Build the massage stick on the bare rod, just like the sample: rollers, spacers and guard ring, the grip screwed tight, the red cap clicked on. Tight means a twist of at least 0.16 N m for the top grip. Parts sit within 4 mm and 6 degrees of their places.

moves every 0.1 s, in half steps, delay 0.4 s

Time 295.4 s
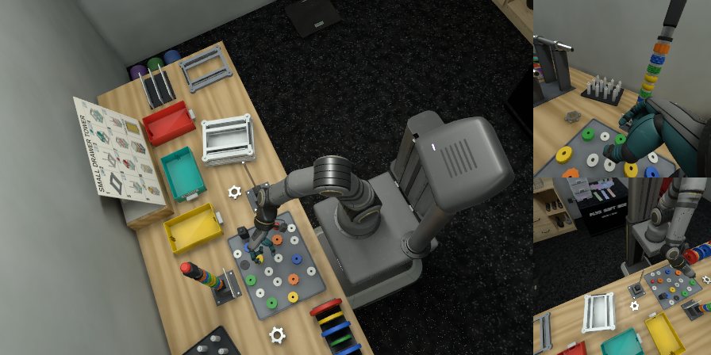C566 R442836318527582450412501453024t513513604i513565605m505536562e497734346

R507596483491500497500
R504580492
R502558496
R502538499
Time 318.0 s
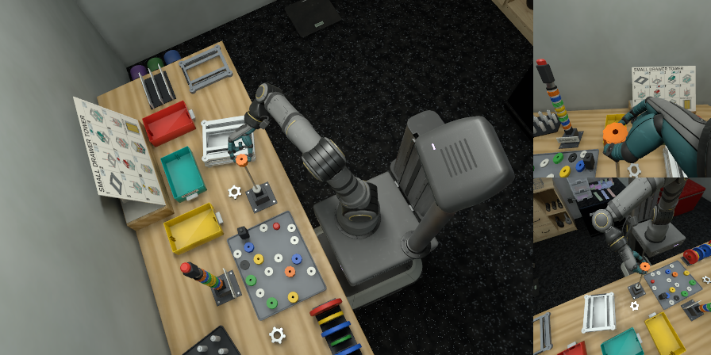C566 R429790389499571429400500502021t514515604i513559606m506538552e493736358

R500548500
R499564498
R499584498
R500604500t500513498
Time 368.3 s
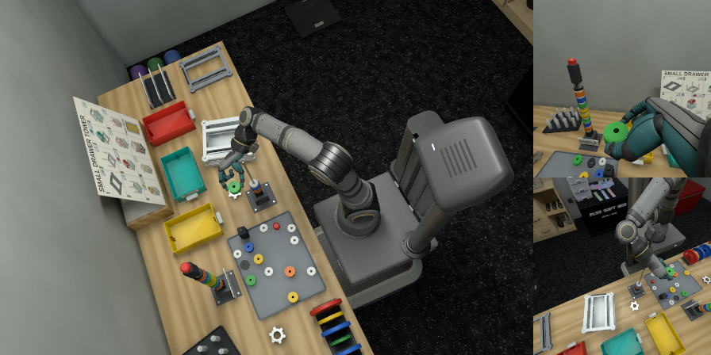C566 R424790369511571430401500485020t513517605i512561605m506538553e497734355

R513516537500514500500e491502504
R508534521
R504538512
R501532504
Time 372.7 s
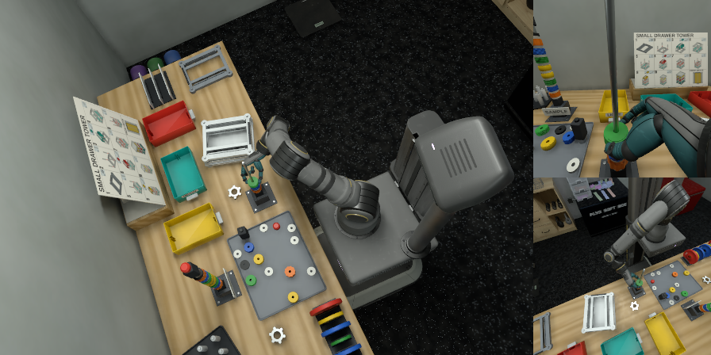C566 R429837388498571429400500502020t513517605i512562605m506538553e471753367

R503488547t500498500i500502500
R509482555t500497500i500503500
R519480545500498500500t500495500i500504500m500499504
R529480528500496500500m500500505
R545482498502492499500m500500505
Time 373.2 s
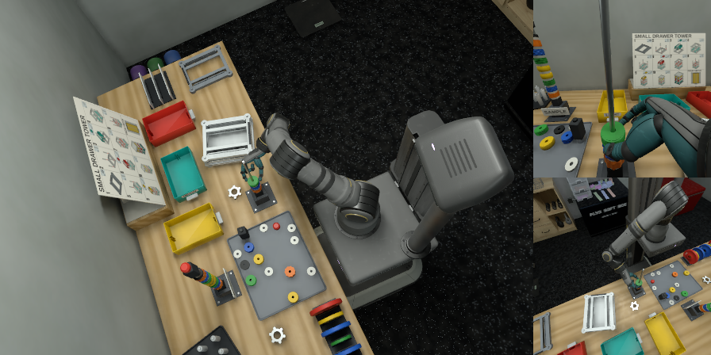C566 R430837390498571429400500502023t513515605i512563605m506538553e471754368

R557486470502490499500m500500505
R563494437504486499500e522464465
R562504413504484499500m499499503
R549516392506480501500
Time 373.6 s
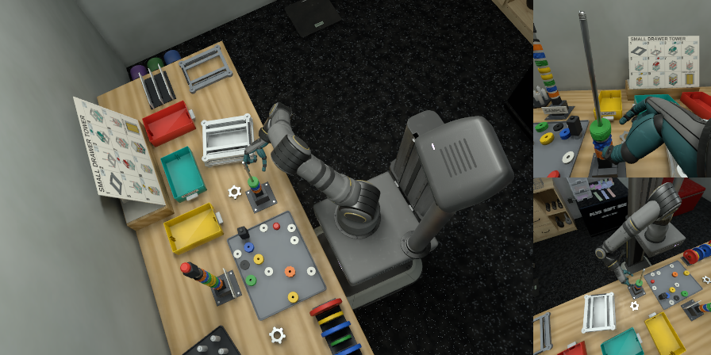C566 R433833398499571429400500501029t513511605i512567605m506537557e471755372

R538526379506480501500
R522534370507478500500m500500501
R510538367507478500500
R498540367508480501500e512484448
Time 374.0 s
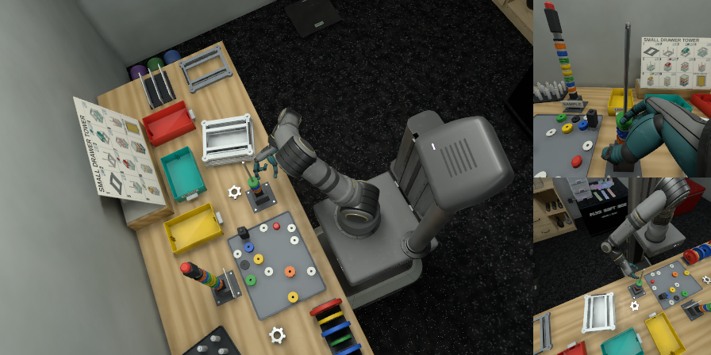C566 R442832390504572431400500494029t513510605i512568605m505537561e475749368

R489542369508480501500
R483546371510482500500
R479548371509482503500
R477548372509484503500
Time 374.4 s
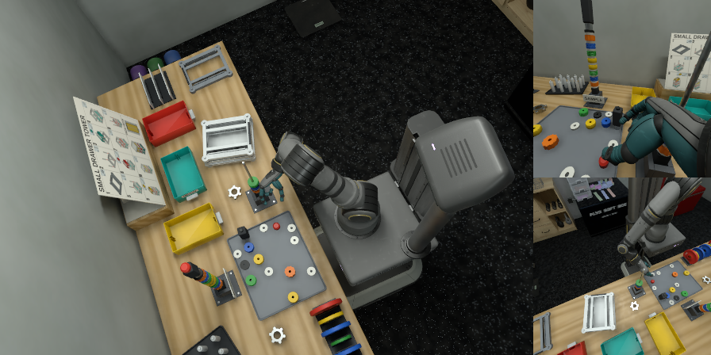C566 R447838366512575435402500481029t513510605i512568605m505537562e479743359

R475550373509484503500
R473552380509486503500
R472556390511488505500
R476560409508490504500
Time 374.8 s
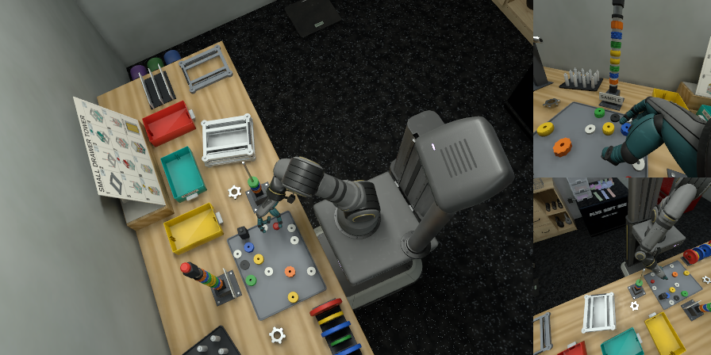C566 R444847344518579441404500470029t513510605i512568605m505537562e479743351

R482564432505492504500
R488568458
R494566477
R496554491501500502500
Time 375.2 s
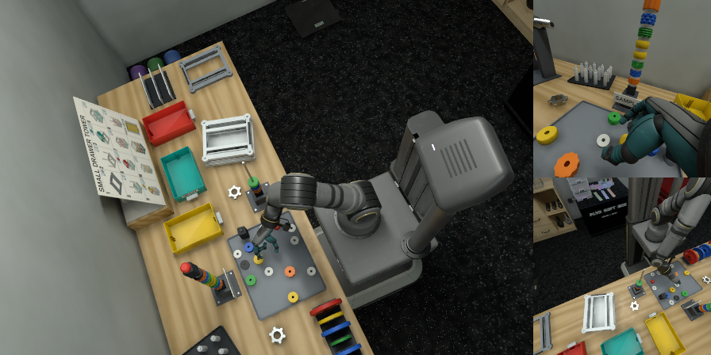C566 R440856325522583448407500462029t513510605i512568605m505537562e476746342

R498538497
R498520501
hold
R500502500
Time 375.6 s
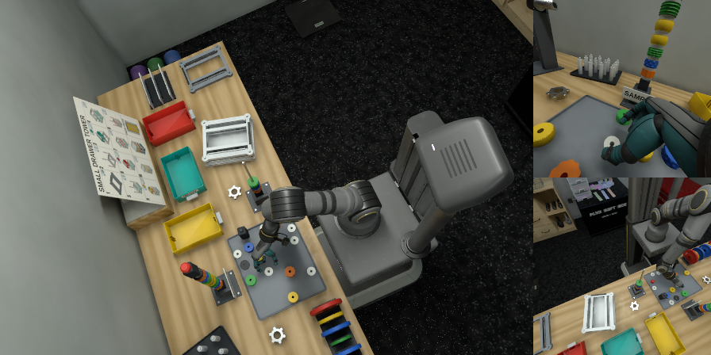C566 R438867317523584450409500459029t513510605i512568605m505537562e469754337

R500500500
hold
hold
hold
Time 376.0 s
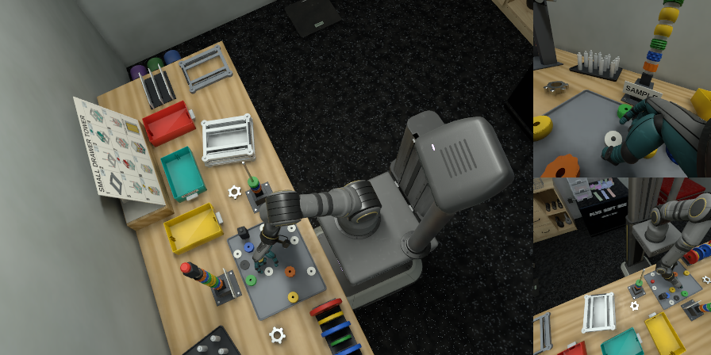C566 R437871317522584450408500460029t513510605i512568605m505537562e465759336

R495508496t499503500i500497500
R493516490t500503500
R492526489t500508499i501492499m500500498
R494530492t500501500i500499500m501500500e485530486
R496528498m500500501
R498522501t500498500m500500501
hold
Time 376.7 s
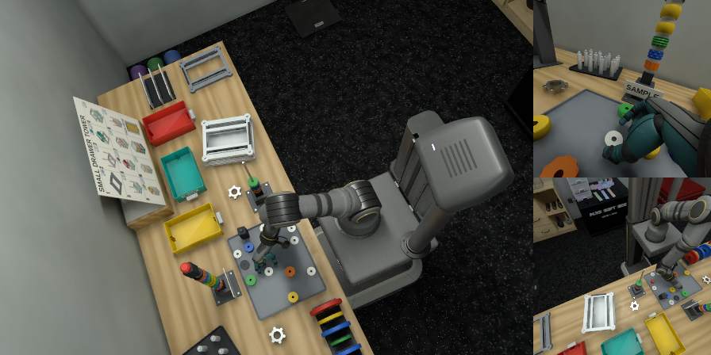C566 R437872317522584450409500460027t513512605i512566605m505537562e465760335

hold
R500502500
Ri500501500
Rt499500500
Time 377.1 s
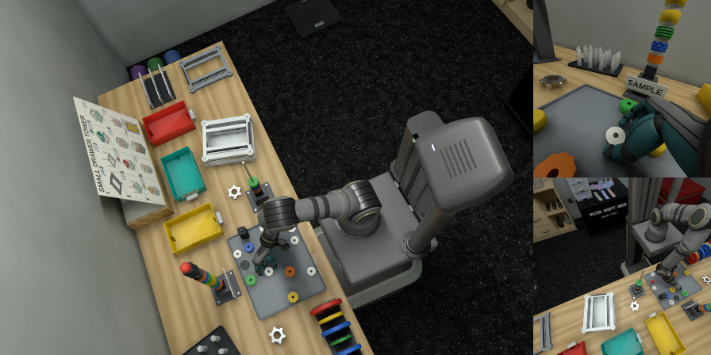C566 R436877316522584450408500460024t513513605i513564605m505537562e462764334

hold
Rt499505500i500495500
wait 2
Rt500505500i500495500
Rt499505500i500495500
Rt499505500i500495500
Rt499505500
Rt499504499i500493499
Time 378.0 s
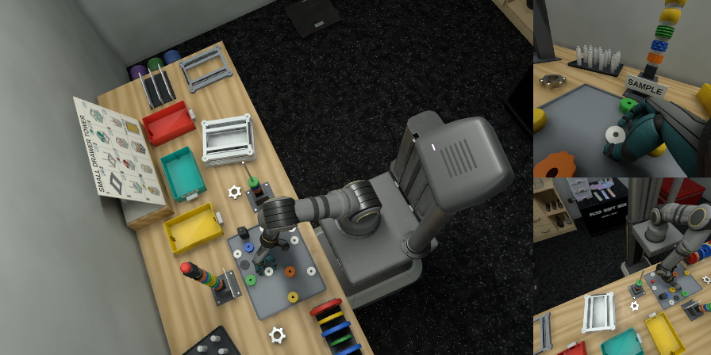C566 R436877316522584450408500460022t513515605i513562605m505537562e462765334

Rt500508498i501490498m500500497
hold
Ri501491498
Rm500500497
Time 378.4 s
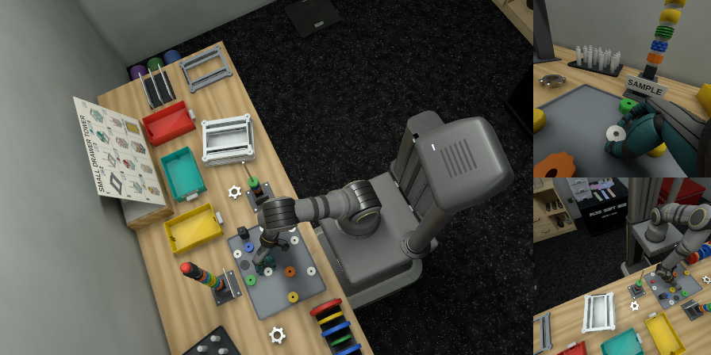C566 R436877316522584450408500460017t514519605i513560606m505537562e462765334

hold
hold
R503486500m500500497
R501468502
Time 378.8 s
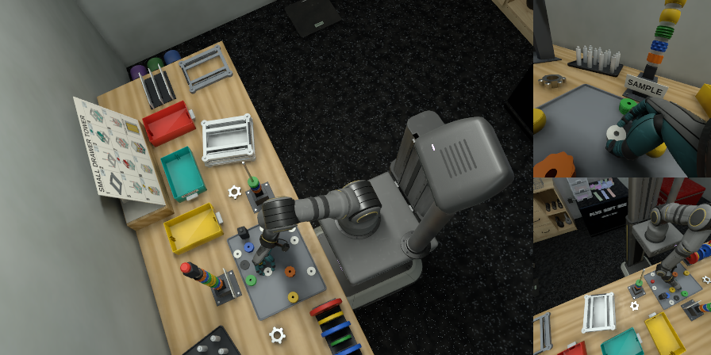C566 R436877316522584450408499460014t513521604i513559606m505537559e462765334

R496438505t500505499i500493498
R491414508t500504500i500495499
R484394519500502500500m500500501
R478382528
R471376539500504500500t501506499m500500502
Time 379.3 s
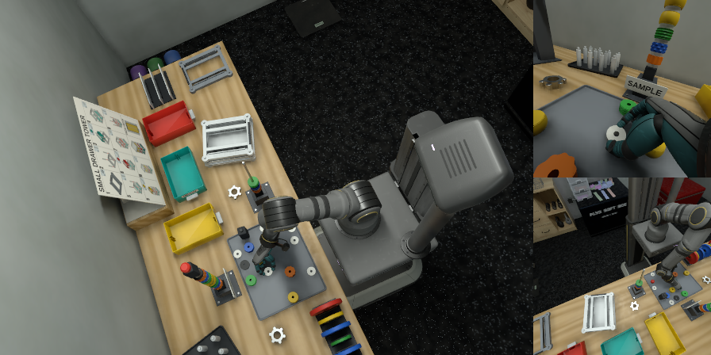C566 R436875316522584450408500460014t513520604i513558606m505537555e463763334

R469374546499504498500i501494499m500500501
R466376553499506498500t501507499i501493499
R465378558t501508498i501492498m500501499
R464382564500506500500
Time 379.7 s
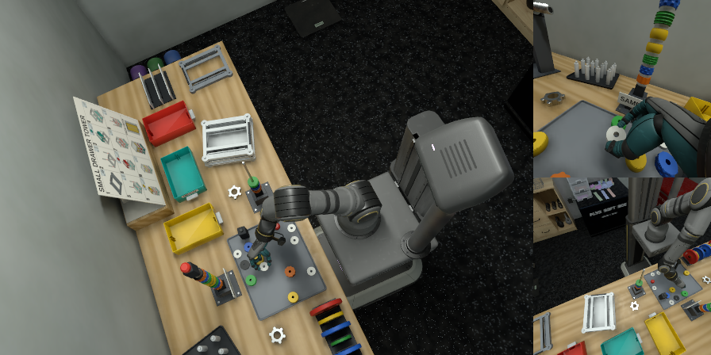C566 R434859318521584450408500461015t513520605i513558605m505537556e473750337

R466386570500506500500m500501498
R468390576500506500500
R468394583500506500500t500507499
R470398589500508500500
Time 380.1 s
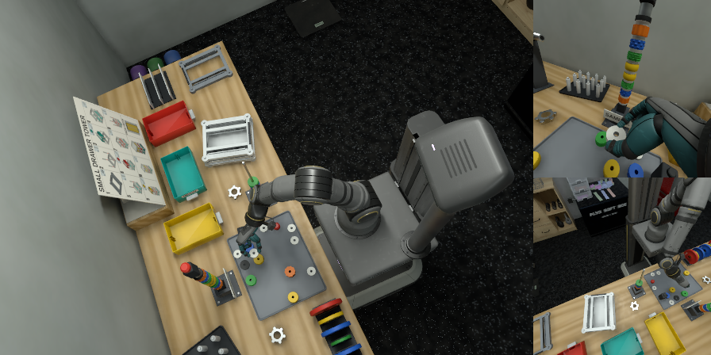C566 R429838327520584449407500463014t513520605i513558606m505537556e487739344

R474404596500508497500
R480410601499510498500t501509498
R487416607500512500500
R493420609500514500500
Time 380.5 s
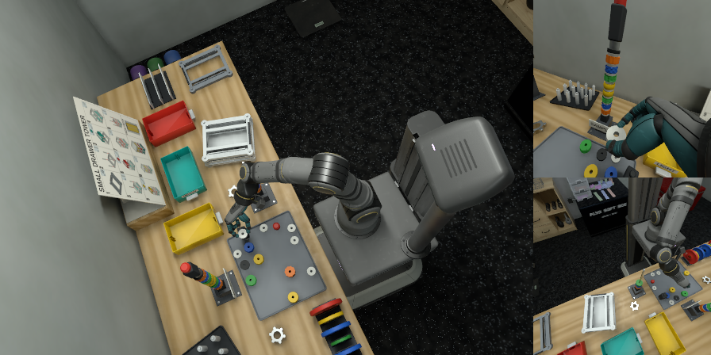C566 R423819339518584449406499467015t513520604i513557605m505538554e496735349

R500422612500516500500
R512426611500520500500
R522432609500524500500
R532442595500528500500
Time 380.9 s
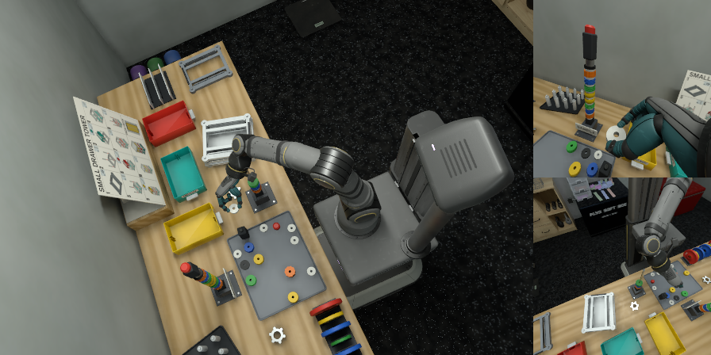C566 R420803356515584448404500472015t513520605i513557605m505538554e498734352

R538454579500528500500t501505499i501494499
R536472558500524500500i500495499m500499501
R532490543500520500500m500499502
R523514526499514498500
